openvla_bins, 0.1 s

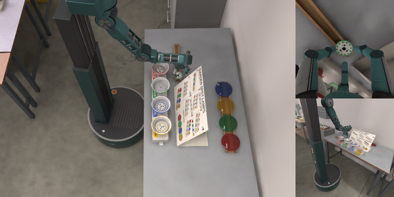R 214 -182 1995, 2 47 88, 37 81 -45, 53, tips 0 -35 153, 30 18 153, -30 17 152. Base. Camera 1741, -3 -47 -88

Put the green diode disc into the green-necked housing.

127 131 136 128 129 127 93 128 128 128 128 128 128 128 128 128 128 128 128
